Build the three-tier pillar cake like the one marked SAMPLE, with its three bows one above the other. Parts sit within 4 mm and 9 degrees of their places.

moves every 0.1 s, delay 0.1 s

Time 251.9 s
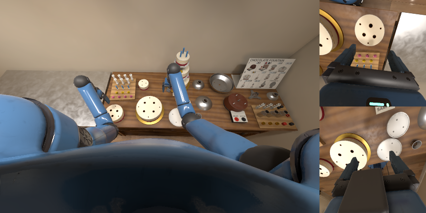C565 R522679371500600500600500490094e544637296 L394681348500600500401500510094e434647284

hold
R505501498 L508501502500496499500
R514502496 L519503506500489497460
R524504493 L531505511500482495460
R533505491 L542505515499477494460
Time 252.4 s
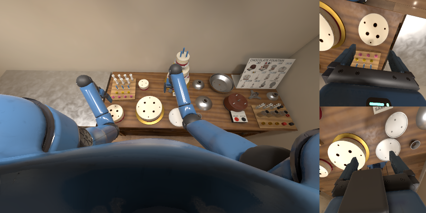C565 R528680369500600500600500490094e547639293 L401682351504600500400504494086e436647284

R538506489 L548505516498474493460
R539506489 L548505516497473492473
R539506489 L547505516497473492500
R538507488 L547506517496473492500
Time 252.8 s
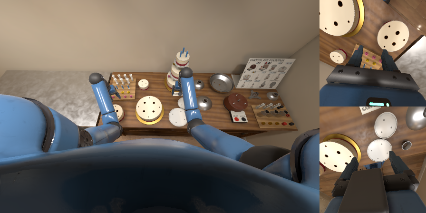C565 R543683365500600500600500490094e552642289 L419684357513599500409512460050e439647285

R538507488 L547506517495473492500
R539506489 L547506517494473492500
R539506489 L548505516494473493500
R539506489 L548505517493473493500
